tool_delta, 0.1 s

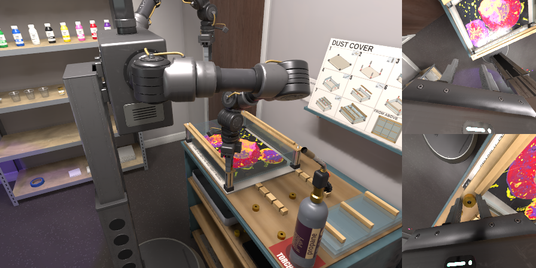R 95 616 847, 0 100 0, 30 0 95, 33. L 27 284 1299, 0 100 0, -27 0 -96, 50. Base. Camera 1588, -2 48 88, 100 3 0

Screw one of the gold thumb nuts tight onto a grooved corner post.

R500500500500500498483 L500500500 B500500500
